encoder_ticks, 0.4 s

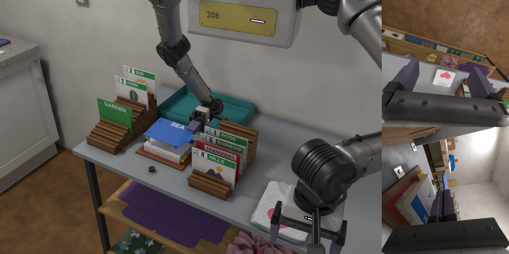R joints -33 16 -71 46 -111 -104 63, -77 -198 97, 99 -12 -7, 7 -1 100, 2. L joints 51 45 -56 95 63 -95 41, 536 290 387, 0 0 -100, 0 -100 0, 94. Torso joints 653. Base. Camera 1016 275 943, -75 -33 -57, -40 92 0
1678,2225,1242,2574,786,861,2768,2,2623,2557,1407,3126,2769,963,2509,94,653,0,0,2048

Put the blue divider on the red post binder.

1689,2198,1246,2515,791,850,2794,0,2623,2557,1407,3126,2770,963,2509,94,653,0,0,2048
